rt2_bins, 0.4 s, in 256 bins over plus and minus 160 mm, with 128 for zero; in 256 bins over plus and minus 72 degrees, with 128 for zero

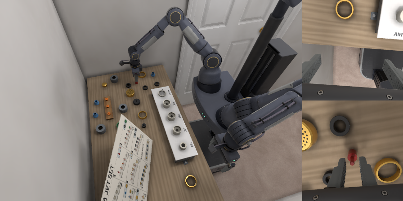R 515 -344 872, 0 0 -100, -12 -99 0, 23. L 282 357 1007, 9 0 -100, 0 -100 0, 110. Base. Camera 648 570 1812, -16 -59 -79, -97 25 0

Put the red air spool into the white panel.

0 128 128 123 128 128 128 254 128 128 128 128 128 128 0 128 128 128
